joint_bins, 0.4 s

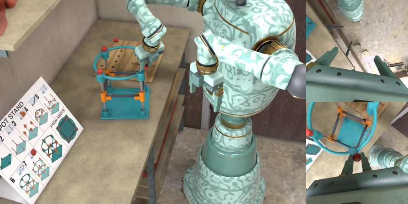R joints 104 24 -94 114 -136 134 117, 384 -122 288, 8 -33 -94, -97 -23 -1, 23. L joints 147 60 -119 131 155 -107 111, 313 253 379, 0 0 -100, -23 97 0, 110. Torso joints 416. Base. Camera 807 1109 1228, -26 -71 -66, -93 37 -4

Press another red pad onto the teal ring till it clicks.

126 133 123 122 125 122 121 1 128 128 128 128 128 128 128 255 128 128 128 128
